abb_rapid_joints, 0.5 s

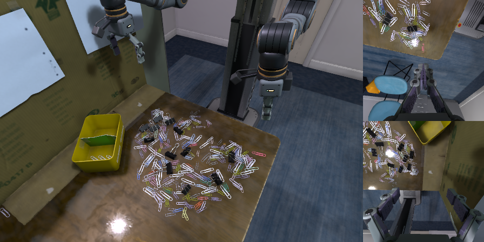R joints 34 2 80 2 -114 0, 571 -230 275, 0 0 -100, 0 -100 0, 106. L joints 23 2 83 -9 -108 -78, 525 265 207, -5 17 -98, -96 -27 0, 0. Torso joints 831. Camera 988 285 636, -54 -39 -75, -54 84 -4
T_ROB_R: MoveAbsJ [33.9,2.0,79.8,1.8,-113.6,-0.4], vmax, fine, tool0;
T_ROB_R: g_MoveTo 106.0;
T_ROB_L: MoveAbsJ [23.2,1.5,83.1,-8.8,-108.5,-77.7], vmax, fine, tool0;
T_ROB_L: g_MoveTo 0.0;
Set_torso [831.4];

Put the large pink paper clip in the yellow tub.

T_ROB_R: MoveAbsJ [33.9,1.9,79.7,1.8,-113.5,-0.4], vmax, fine, tool0;
T_ROB_L: MoveAbsJ [23.2,1.4,82.9,-8.9,-108.4,-77.7], vmax, fine, tool0;
Set_torso [778.6];
